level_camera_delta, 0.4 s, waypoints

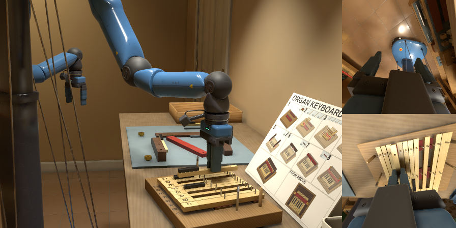R 126 360 987, 0 100 -1, 37 0 -93, 11. L -456 344 1818, 0 100 0, 82 0 -58, 94. Base. Camera 1300, 0 21 98, 100 -2 0

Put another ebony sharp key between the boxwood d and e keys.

R500507499500500500489 B500500500
